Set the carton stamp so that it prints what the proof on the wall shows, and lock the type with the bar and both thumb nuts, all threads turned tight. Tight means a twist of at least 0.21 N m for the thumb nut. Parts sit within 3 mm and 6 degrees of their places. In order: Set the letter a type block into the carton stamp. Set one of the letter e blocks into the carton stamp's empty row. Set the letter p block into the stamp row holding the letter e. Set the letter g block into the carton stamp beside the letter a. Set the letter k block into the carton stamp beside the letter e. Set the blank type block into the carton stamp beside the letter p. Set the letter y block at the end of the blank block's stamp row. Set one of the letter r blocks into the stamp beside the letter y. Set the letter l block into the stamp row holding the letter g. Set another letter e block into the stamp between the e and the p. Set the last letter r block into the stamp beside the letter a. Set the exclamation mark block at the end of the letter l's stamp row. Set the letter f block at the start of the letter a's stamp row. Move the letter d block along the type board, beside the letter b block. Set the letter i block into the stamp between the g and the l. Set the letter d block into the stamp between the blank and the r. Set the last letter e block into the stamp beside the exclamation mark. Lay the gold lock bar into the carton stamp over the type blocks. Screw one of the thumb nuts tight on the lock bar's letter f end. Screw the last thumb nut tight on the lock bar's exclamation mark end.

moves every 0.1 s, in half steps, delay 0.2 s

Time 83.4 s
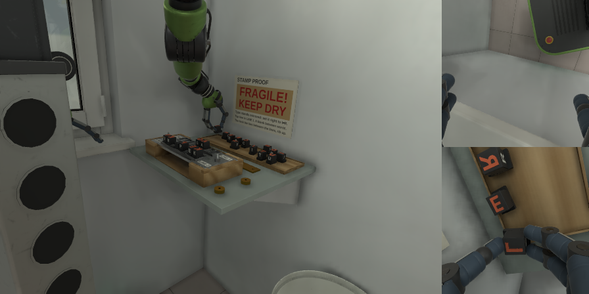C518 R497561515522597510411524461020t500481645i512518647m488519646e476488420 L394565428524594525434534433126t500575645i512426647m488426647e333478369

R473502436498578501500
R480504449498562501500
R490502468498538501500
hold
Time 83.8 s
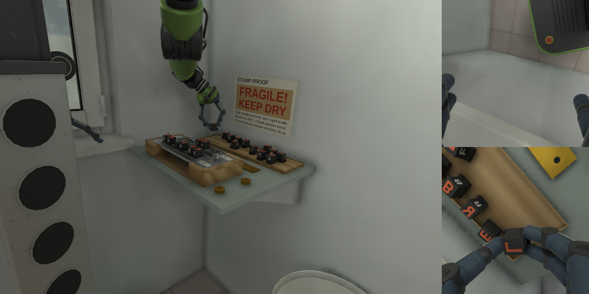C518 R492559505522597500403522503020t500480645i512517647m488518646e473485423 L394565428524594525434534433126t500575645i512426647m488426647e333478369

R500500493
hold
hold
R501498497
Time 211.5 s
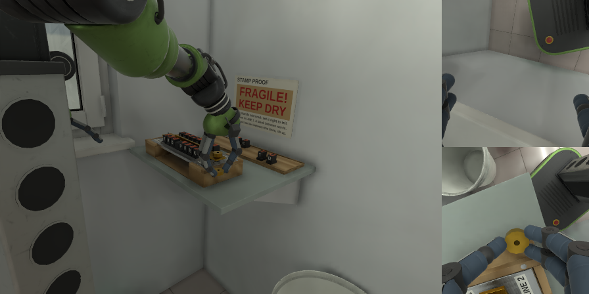C518 R500558398498600500410498456018t500482646i512518647m488516647e468481309 L394564427524594525434534433126t500575645i512426647m488426647e333478369

R433478611
R429492616
R427498617i500492498
R427498617498498501500
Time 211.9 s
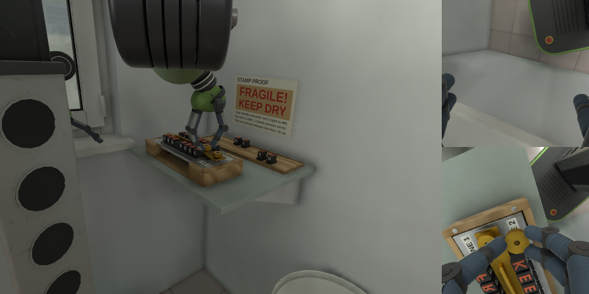C518 R488550417498600500410498456018t500482645i512518647m488516647e489492325 L394564427524594525434534433126t500575645i512426647m488426647e333478369

R427500617
R429500616
R429498616
R429498616
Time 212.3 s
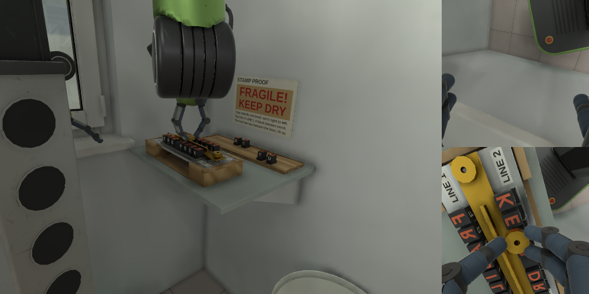C518 R475550437498600499411498455018t500482645i512518647m488516646e487501349 L394565427524594525434534433126t500575645i512426647m488426647e333478369

R429498616
R431498615
R433500608
R447510586
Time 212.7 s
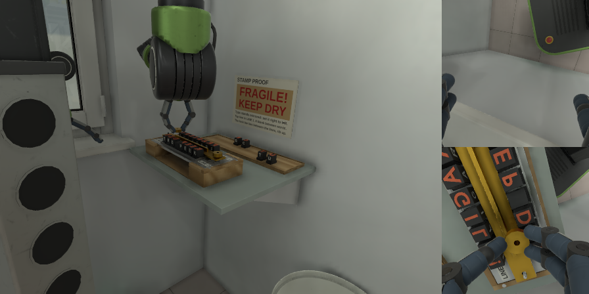C518 R463550458498600499411498455018t500482645i512518647m488516646e480503371 L394565427524594525434534433126t500575645i512426647m488426647e333478369

R463520559
R481518530
R495510511503498501500
hold
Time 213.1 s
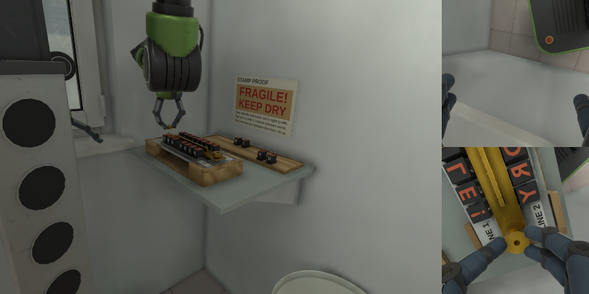C518 R455553470498600498410498455018t500482645i512518647m488516646e474502384 L394565428524594525434534433126t500575645i512426647m488426647e333478369

hold
R501498497
hold
R502502499
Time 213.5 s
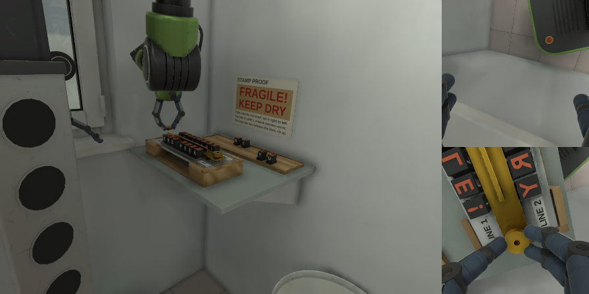C518 R455553471498600500411498455018t500482645i512518647m488516646e474502384 L394565427524594525434534433126t500575645i512426647m488426647e333478369

R503506501
R503510501
R503510501
R502510499
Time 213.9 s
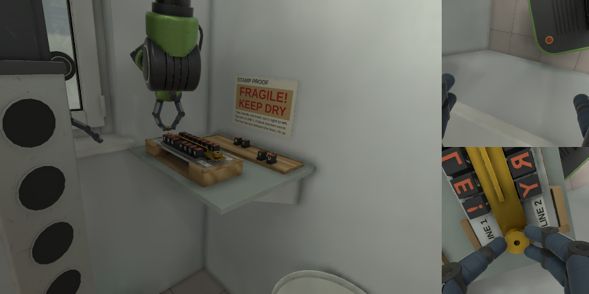C518 R455554471498600499411498455018t500482645i512518647m488516646e474502384 L394565428524594525434534433126t500575645i512426647m488426647e333478369

R502510499
R500510500
R500510500
R502510499t500506498i500492497
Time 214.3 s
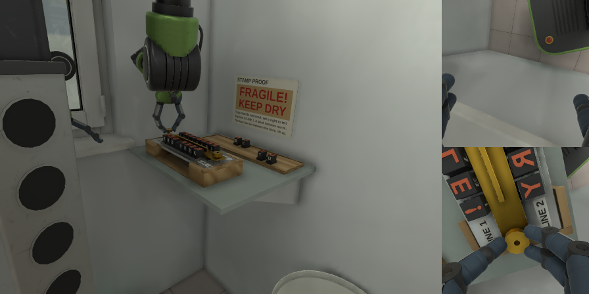C518 R455556471498600499411498455017t500482645i512518647m488516646e474502384 L394565427524594525434534433126t500575645i512426647m488426647e333478369

R502504499
R502500499
hold
hold
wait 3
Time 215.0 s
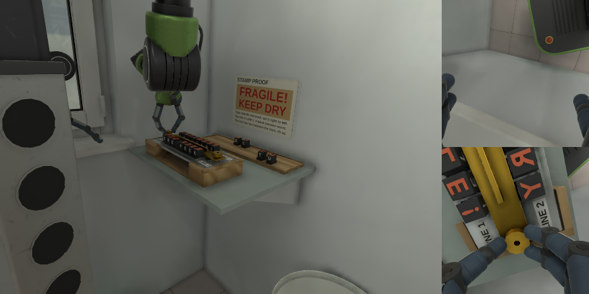C518 R455557471498600500411498455018t500482645i512518647m488516646e474502384 L394565427524594525434534433126t500575645i512426647m488426647e333478369

R488502493t500505499i500494498m500496499
R482502484497500499500t500502499i500498499m500498499
R495504465t500500499i500501500m500501500
R517504454498500501500t500501499i500504501m500504501
R538504474t500502499i500505501m500505501
R541500514
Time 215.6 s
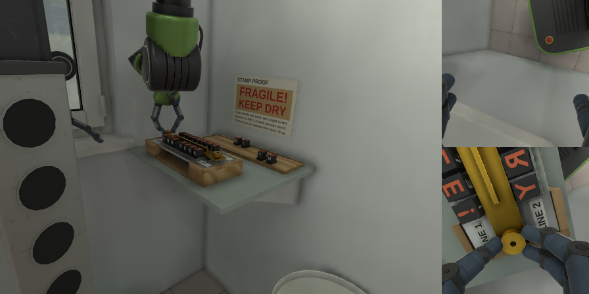C518 R454557468499600499411498455022t500477646i512516646m488516646e475502381 L394565428524594525434534433126t500575645i512426647m488426647e333478369

R517498554
R487498574m500496498
R458500562m500489497
R443500534m500486497
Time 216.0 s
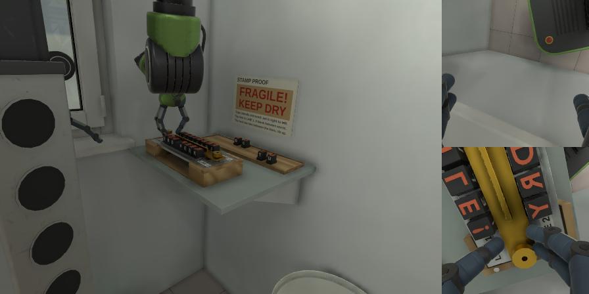C518 R458557470498600499411497454029t500479645i512520647m488530649e474502385 L393564427524594525434535433126t500575645i512426647m488426647e333478369

R454502485i500490498m500494499
R478500442m500499500
R517498426i500498499m500502501
R549498433m500503501
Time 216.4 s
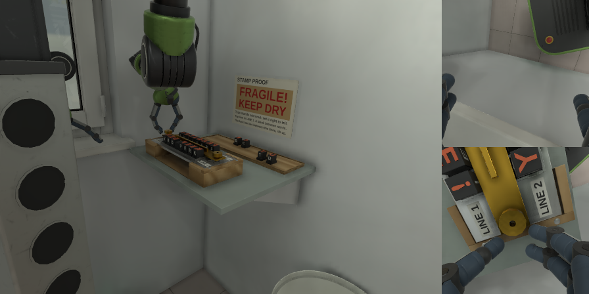C518 R450558474498600498411498455023t500479645i512521647m488517646e472501387 L394565428524594525434534433126t500575645i512426647m488426647e333478369

R562502463t500508498
R551500511t500509498
R519500557t500503499
R487500577t500500501
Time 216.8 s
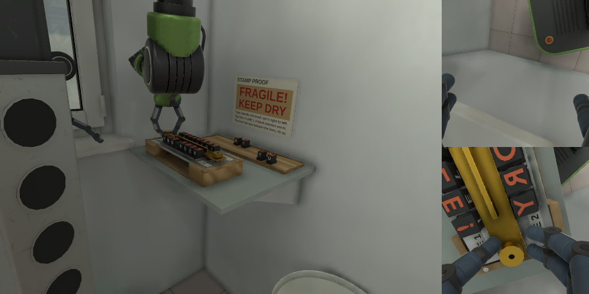C518 R457557466498600499411498455025t500478645i512520646m488520647e476503379 L394564427524594525434534433126t500575645i512426647m488426647e333478369

R457500565t500499501m500489498
R441500535m500487497
R454500485i500490499m500495499
R478500442m500499500
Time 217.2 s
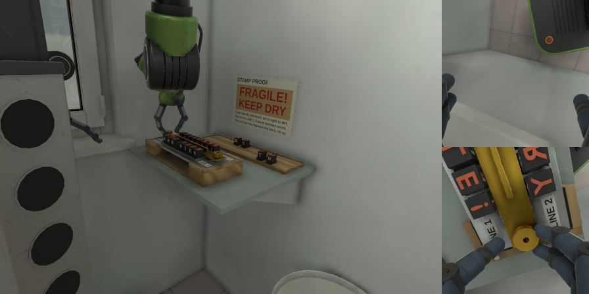C518 R454557475498600499411498455028t500479646i512527648m488521647e472500389 L393565427524594525434534433126t500575645i512426647m488426647e333478369

R519498424i500498500m500502501
R549498433t500500499m500502500
R562502463t500507498
R552500513t500510497i500501500
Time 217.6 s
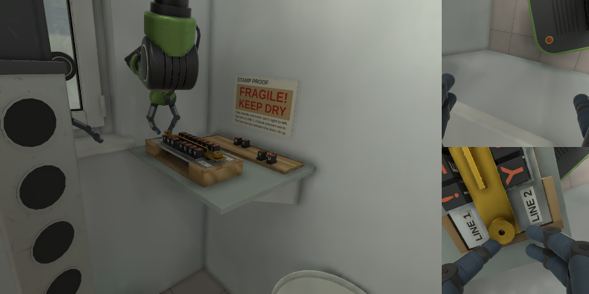C518 R452557469498600500411498454032t500470648i512520647m488519647e475502381 L394565428524594525434534433126t500575645i512426647m488426647e333478369

R519500557t500504499
R487500577t500501500
R456502564m500489499
R441500535i500496499m500487498
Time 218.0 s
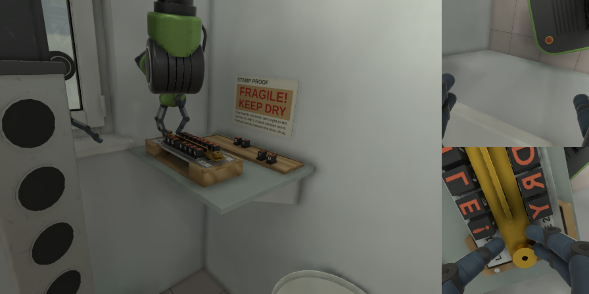C518 R458557470498600499411497454028t500480645i512520647m488531648e474502385 L394564427524594525434535433126t500575645i512426647m488426647e333478369

R454502485t500499500i500489498m500495499
R478498442i500495499m500499500
R519498424m500502500
R549498433i500501500
